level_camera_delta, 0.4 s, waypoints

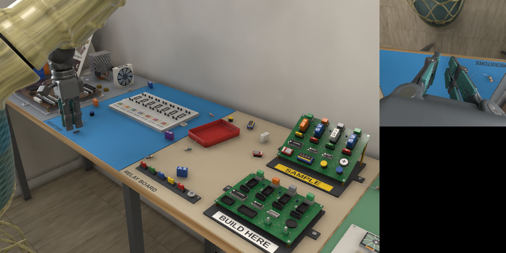R -371 480 962, 0 100 -1, -59 1 81, 22. Base. Camera 556, 0 46 89, 100 0 0

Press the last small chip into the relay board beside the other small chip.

R447521535501484501500 B500500500
